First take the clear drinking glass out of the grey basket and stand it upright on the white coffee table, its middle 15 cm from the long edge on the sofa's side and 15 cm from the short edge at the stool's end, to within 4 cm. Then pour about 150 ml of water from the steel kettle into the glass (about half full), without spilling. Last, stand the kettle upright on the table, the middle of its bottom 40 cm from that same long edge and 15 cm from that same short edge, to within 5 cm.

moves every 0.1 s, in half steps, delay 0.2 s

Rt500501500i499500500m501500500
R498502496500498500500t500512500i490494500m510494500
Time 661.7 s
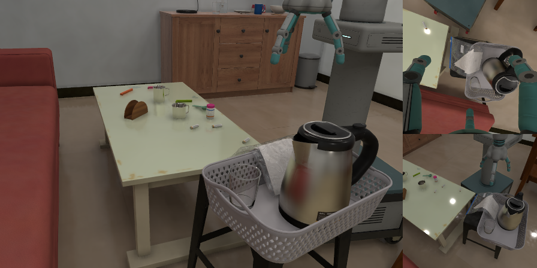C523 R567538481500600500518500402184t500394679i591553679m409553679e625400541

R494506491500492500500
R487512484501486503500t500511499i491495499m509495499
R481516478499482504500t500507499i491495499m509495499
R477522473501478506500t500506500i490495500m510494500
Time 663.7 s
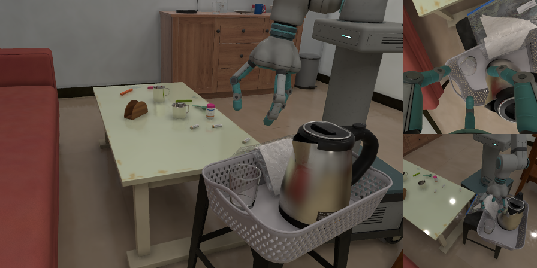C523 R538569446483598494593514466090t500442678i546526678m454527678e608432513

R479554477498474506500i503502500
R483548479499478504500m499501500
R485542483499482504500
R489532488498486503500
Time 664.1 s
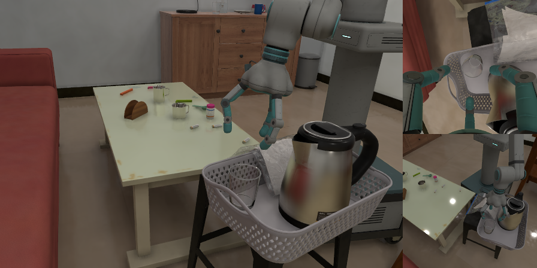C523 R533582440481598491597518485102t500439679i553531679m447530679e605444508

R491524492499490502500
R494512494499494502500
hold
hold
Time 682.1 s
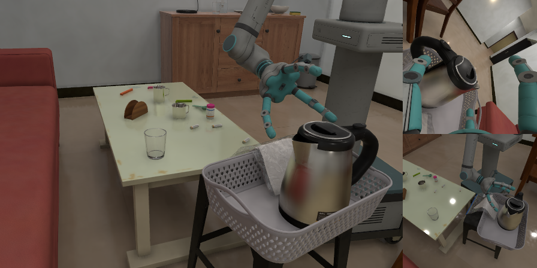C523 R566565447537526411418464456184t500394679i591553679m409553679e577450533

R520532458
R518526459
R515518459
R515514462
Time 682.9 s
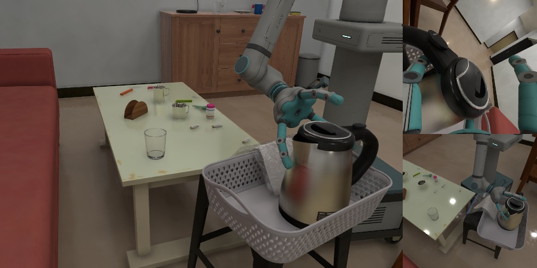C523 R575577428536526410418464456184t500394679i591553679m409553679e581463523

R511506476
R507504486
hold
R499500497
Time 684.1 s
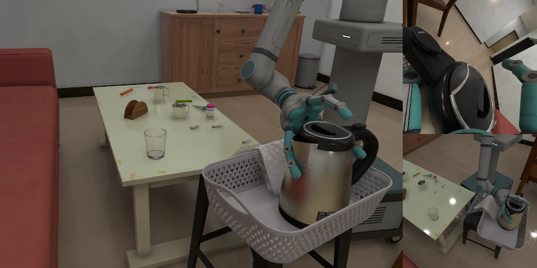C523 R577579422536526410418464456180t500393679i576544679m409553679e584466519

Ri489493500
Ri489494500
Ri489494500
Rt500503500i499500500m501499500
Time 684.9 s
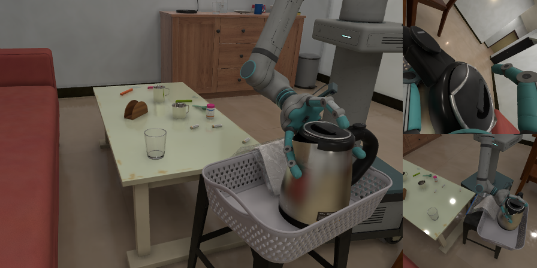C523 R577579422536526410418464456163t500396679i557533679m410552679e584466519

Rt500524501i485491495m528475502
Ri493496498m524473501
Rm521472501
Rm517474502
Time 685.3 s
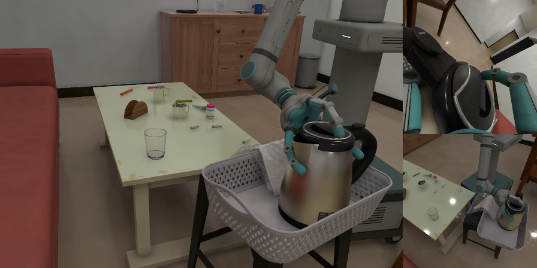C523 R577579422536526410417464457127t500408681i533519674m426551681e584466519

Ri496497499m515474503
R500496500
R500494500m515473503
R500494500502500497500
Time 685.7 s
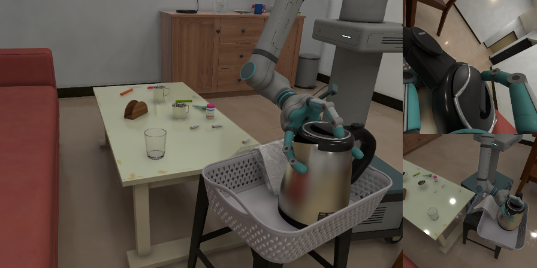C523 R577579422536525410418463457126t500407679i532519674m427550680e584466519

Ri498498500m516472503
hold
hold
R501494503502500497500i499498500m515472503
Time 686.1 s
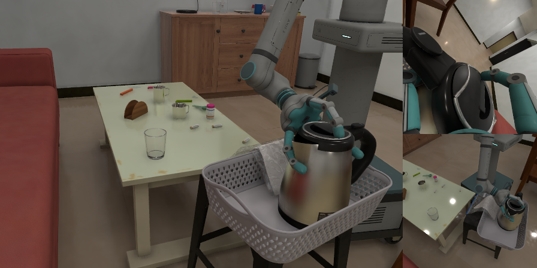C523 R577579422536525410418462457126t500407679i532519674m425549680e584466519

R502488504499500497500
R504476505497498498500
R505464503496498499500
R503450502496500499500t501522503i497498498m521476503
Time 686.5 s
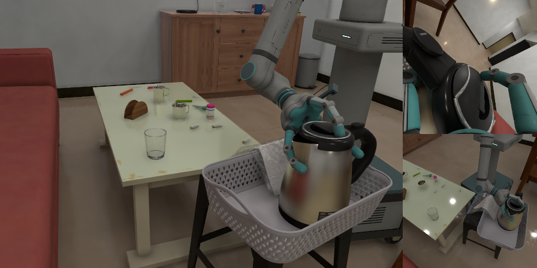C523 R578578422536523410418461458127t500407679i531518675m421546680e584466519

R501434503497500501500
R501416503500498500500
R499408502501498498500
R497410501
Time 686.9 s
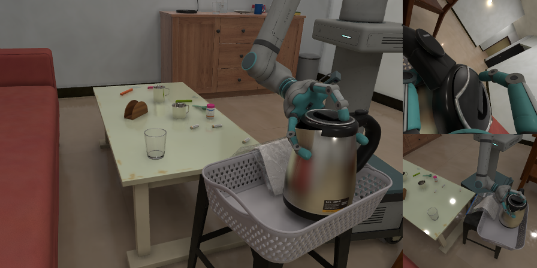C523 R579569423536519409419458459125t500407679i529516673m419544679e584460520

R499414502t501522503m524478503
R500422500
R500434500
R500450500
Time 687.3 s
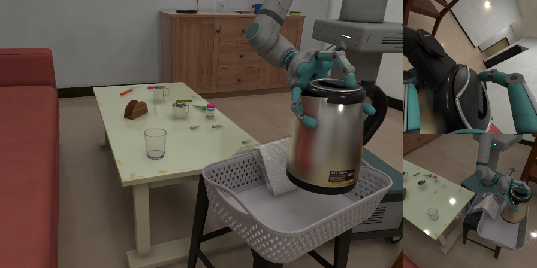C523 R578548423536519409419458459124t500407679i528516673m420544679e588444523

R500462500
R500478500
hold
hold
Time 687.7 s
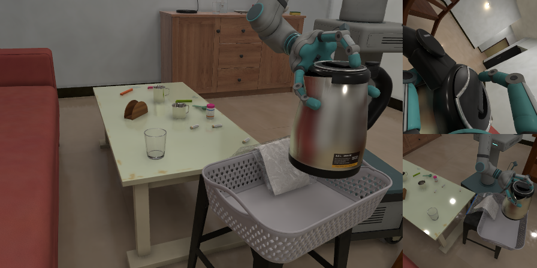C523 R579539423536519409419458459124t500407679i528516673m420544679e591435526

hold
hold
R499496502
R500496500506500499500
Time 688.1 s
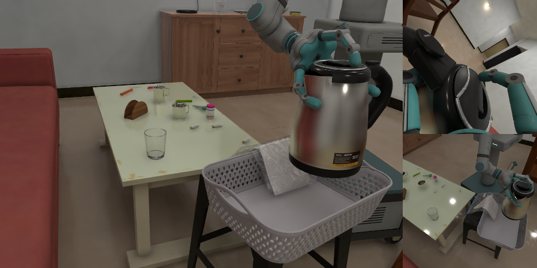C523 R579539423537518409419458459124t500407679i528516673m420544679e591435526

R500496500
Ri500500501m523479504
hold
hold
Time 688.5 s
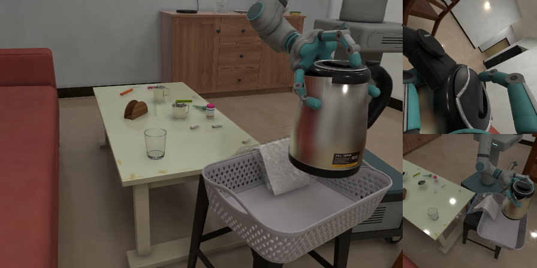C523 R578539423537519409419458459124t500407679i528516673m420544679e591435526

R488494507504504498500
R477492513504506498500
R466492519504510501500
R459492523504512501500
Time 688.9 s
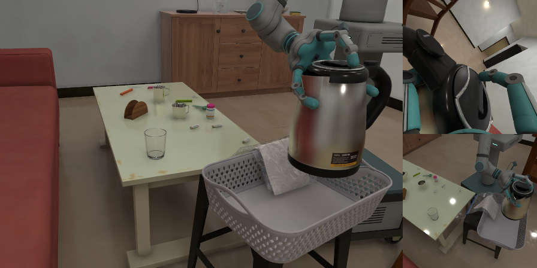C523 R577539424535519408418459460124t500408679i528516674m421545679e591435526

R447494530503516499500
R438494536503518499500e477492523
R429494542504520501500
R420494548504524501500
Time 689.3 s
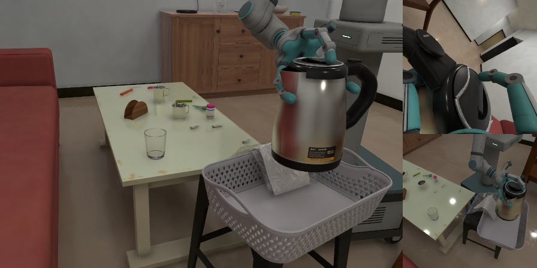C523 R566539429525519405414459469124t500408679i528516674m421545679e588434530

R415492552503526499500
R415494557504526498500
R414496558504526498500
R415496559503524499500
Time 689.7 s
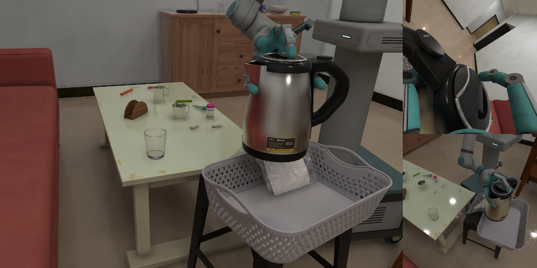C523 R547539440507520402410458485124t500408679i528516674m421545679e583432538

R417496560503524499500
R418494563504526498500
R421496565502526497500
R424498565502524497500
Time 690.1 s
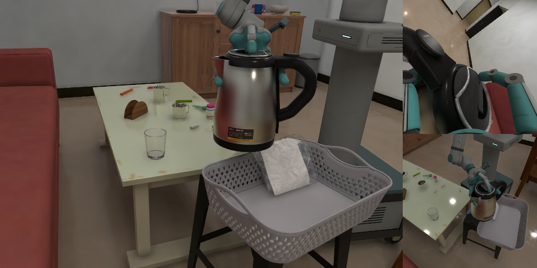C523 R528539453489520403409458501124t500408679i528516674m421545679e579432546

R429502564503522492500
R432502563500522488500
R439510560498522484500
R444514559496522481500
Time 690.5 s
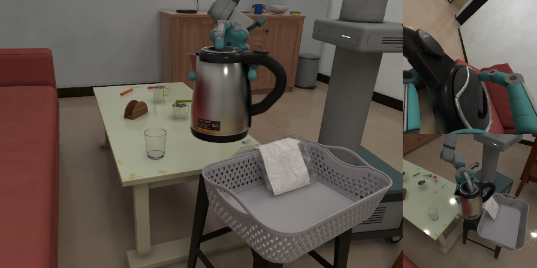C523 R510540468473520406410461518124t500408679i528516674m421545679e576432554

R448520557494520477500
R449524555492520476500
R456532552490518472500
R459538552488518471500i500500499m524478503
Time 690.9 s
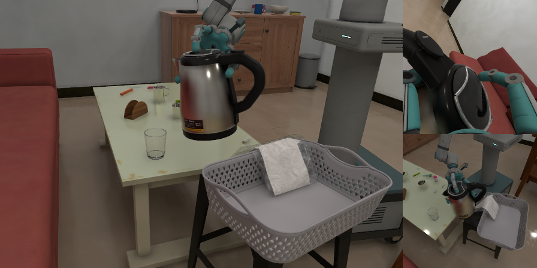C523 R497545481461520410409474533123t500409679i528516674m421545679e572436561

R460544553487518470500
R461548551485518468500
R460554550484518470500
R459560552484518470500
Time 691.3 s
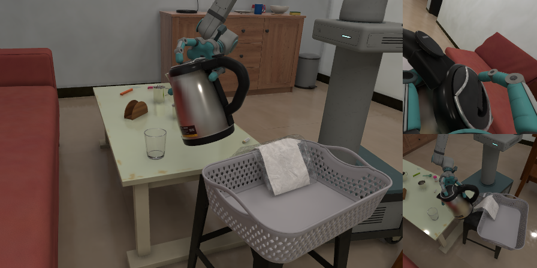C523 R488555493454519414412496547122t500409679i528516673m422546679e567446566

R463562550484516470500m520475504
R465562546483516472500
R470560542483514472500
R472556539482512473500
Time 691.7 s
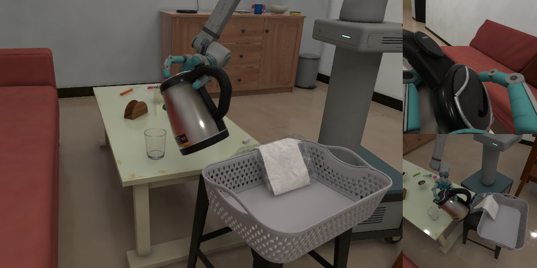C523 R478569504447518417419518556122t500410680i528516673m424548679e562460572

R475550531483512475500
R480546527485510476500
R484536521485506478500
R487530516484504480500t501518503m520472504
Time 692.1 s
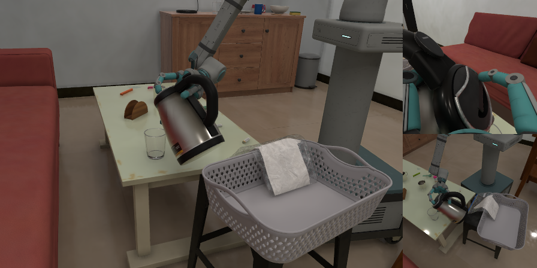C523 R472583512442516420428535559122t500411680i528516673m423549679e560476576

R491522513486504481500i501502501m519470503
R496516509488502482500t501517502i500500501
R497508505489500483500
R496504502491500485500
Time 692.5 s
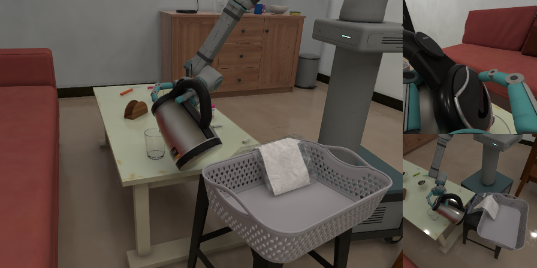C523 R469590515442515420433546558122t500412680i529517673m424550679e560486578

R496500502490502486500
R498500503488502485500
R499498502488500485500
R502496501492500487500
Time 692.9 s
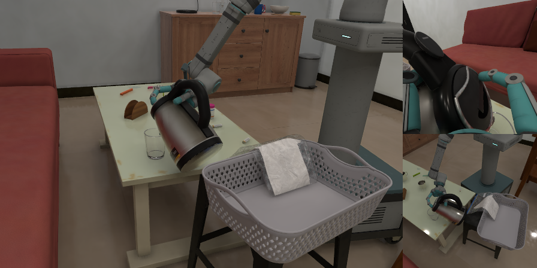C523 R468592515442514420435551556121t500412680i529516674m424550679e560490579

R502494501493500488500
R500494500493500488500t501517502i499500499m518469503
R500494500
hold
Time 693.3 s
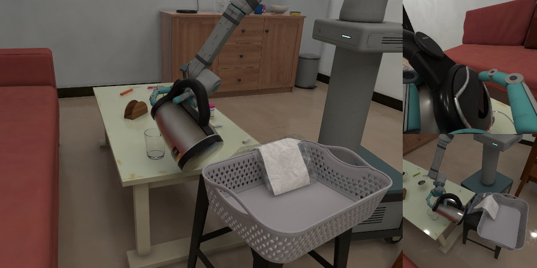C523 R468593516442514419436555555121t500412680i529516674m424550679e560491579

R502494501492500490500t501517502i501504501m517467503
hold
Rt501517502i500499500m517468503
hold
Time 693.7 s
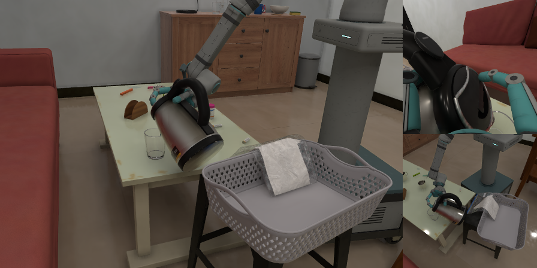C523 R468593516442513419437556554122t500412680i528518673m424550679e560491579

hold
Rt501517502
Rt501517502m517467503
Rt501517502
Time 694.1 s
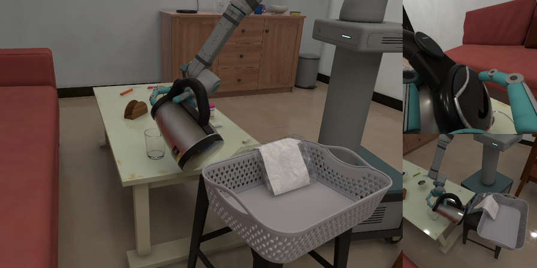C523 R468593516442513419437556554121t500412680i529516673m424550679e560491579

Rt501517502
Rt501517502
Rt501517502
Rt501517502
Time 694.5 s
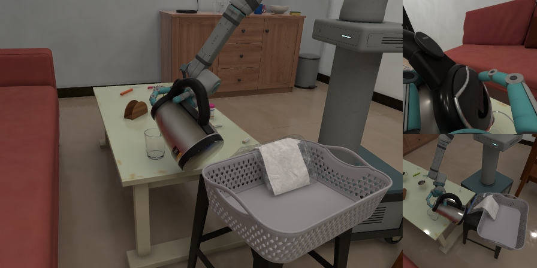C523 R468593516443513419437556554121t500412680i528516673m424549679e560491579

Rt501517502
Rt501517502
Rt501517502
Rt501517502
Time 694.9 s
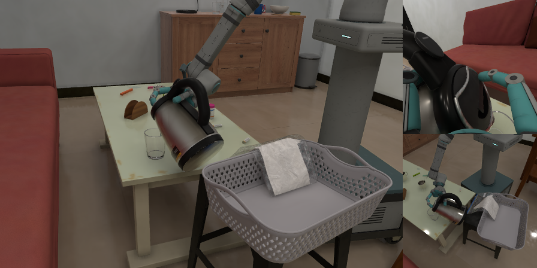C523 R468593516443513419437556554121t500412680i528516673m424549679e560491579

Rt501517502
Rt501517502
Rt501517502
Rt502517502
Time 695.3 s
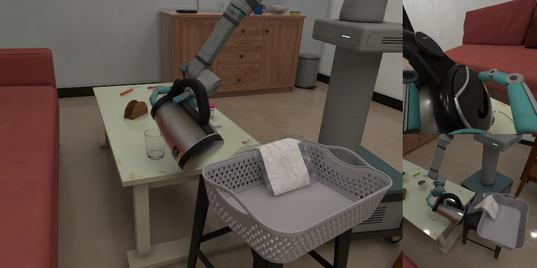C523 R468593516443513419437556554121t500412680i528516673m424549679e560491579

Rt502517502
Rt502517502
Rt502517502
Rt502517502
